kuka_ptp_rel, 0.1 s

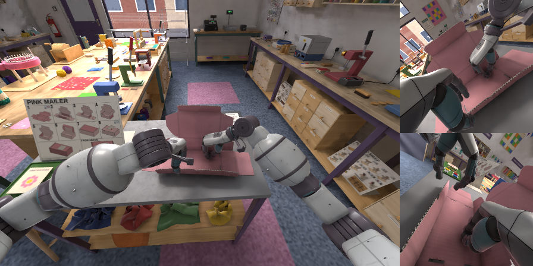R joints 56 31 -36 102 68 -73 -31, 673 -50 22, 2 10 -99, 31 95 10, 0, tips 20 56 151, 30 64 155, 7 61 153. L joints 64 43 -55 134 29 -93 59, 568 83 99, 2 0 -100, -99 16 -2, 44, tips 22 -26 153, 30 -90 155, 6 -90 154. Torso joints 483. Base. Head 0 42. Camera 192 0 604, 75 0 -67, 0 -100 0

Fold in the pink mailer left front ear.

R: PTP_REL {A1 0.03, A2 -0.02, A3 0.00, A4 -0.05, A5 0.02, A6 -0.01, A7 -0.02}
R: GRIP(0.6)
L: PTP_REL {A1 -0.40, A2 2.58, A3 0.64, A4 0.36, A5 2.00, A6 3.89, A7 -3.54}
L: GRIP(43.8)
